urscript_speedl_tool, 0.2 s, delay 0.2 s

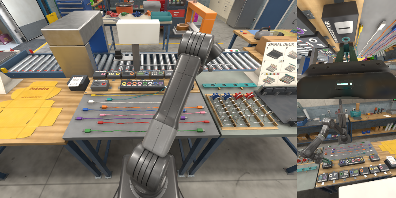R 236 494 711, -64 77 -1, 1 0 -100, 17. Base. Head 0 45. Camera 1452, 0 71 71, 100 0 0

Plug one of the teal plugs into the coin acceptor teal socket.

speedl(in_tool([0.022, 0.004, 0.035, 0.00, 0.00, -0.06]), a=5)
rq_move(254)
set_base([0.000, 0.000, 0.00])
set_head([0.00, 0.00])
